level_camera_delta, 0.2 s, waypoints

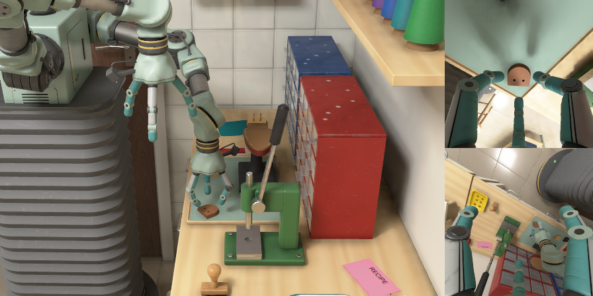R -142 488 1096, 0 100 0, 3 0 100, 142, tips 0 -82 147, 71 41 147, -71 41 147. L -44 815 1295, 0 100 0, 92 0 -40, 57, tips 0 36 147, 32 -18 146, -31 -18 146. Base. Camera 868, 0 46 89, 100 1 0

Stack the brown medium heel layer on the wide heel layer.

L500509500500501500499t500500500i500500500m500500500 B500500500
